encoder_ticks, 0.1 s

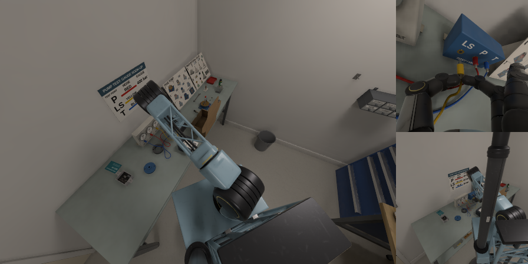R joints -25 70 -25 104 -11 -49 78, 884 89 52, 82 15 -56, 50 -66 55, 2, tips 0 -16 158, 30 111 168, 0 9 160, -30 110 168. Torso joints 695. Base. Camera 9 176 988, 56 -23 -80, -38 -93 0
1765,2843,1768,3229,1919,1488,2933,2,0,-16,158,30,111,168,0,9,160,-30,110,168,695,0,0,2048

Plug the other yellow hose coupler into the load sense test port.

1763,2851,1770,3223,1940,1476,2929,0,0,-14,157,30,116,163,0,5,158,-30,110,168,695,0,0,2048
